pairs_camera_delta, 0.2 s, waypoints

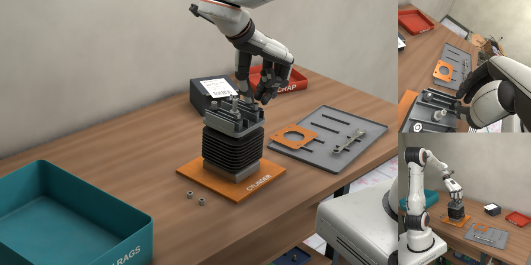R 133 -85 1554, -4 87 49, 82 -26 51, 14, tips 21 49 176, 34 84 178, 9 84 178, -14 57 93, -30 56 81. Base. Camera 904, 2 -87 -49

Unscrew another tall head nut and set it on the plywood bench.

position x=-1 y=+1 z=+3 rotation rx=-1.5 ry=+24.2 rz=+13.2 grip=+1 thumb thumb_x=+0 thumb_y=+0 thumb_z=+0 index index_x=+0 index_y=-1 index_z=+0 middle middle_x=+0 middle_y=-1 middle_z=+0 ring ring_x=+0 ring_y=+0 ring_z=-1 little little_x=+0 little_y=+0 little_z=+2 | base forward=+0 left=+0 turn_left=+0.0
